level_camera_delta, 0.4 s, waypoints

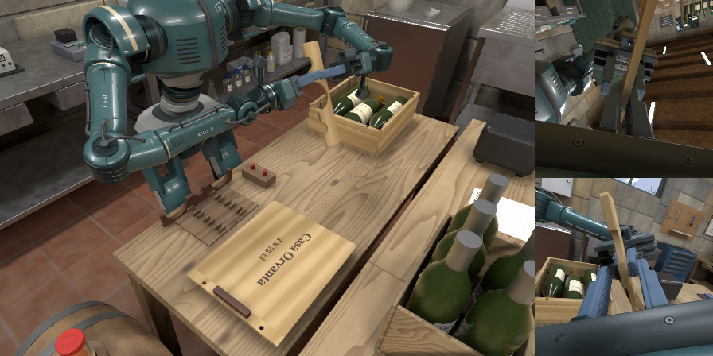R 110 380 863, 80 -12 59, 46 -49 -74, 32. L 139 383 879, -84 1 -54, 47 -49 -74, 7. Base. Camera 1537, 0 63 77, 100 0 0

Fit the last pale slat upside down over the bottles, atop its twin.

R444504451498500504500 L550547592509509447493 B500500500
